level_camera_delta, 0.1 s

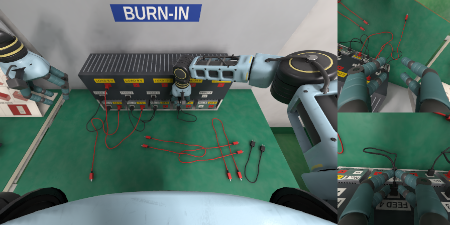R 57 511 409, 1 99 11, -100 1 -5, 0, tips 19 -5 131, 19 10 130, -19 14 130, -19 -13 130. L -350 303 268, 0 100 0, -91 0 -42, 29, tips 19 23 131, 19 -23 131, -19 -22 131, -19 23 131. Base. Head 0 57. Camera 652, 0 83 55, 100 0 0

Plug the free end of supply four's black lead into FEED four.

R500499506502500500500t500541461i500450439m500449444r500550443 L500502504500500500501i500500500m500500500r500500500 B500500500
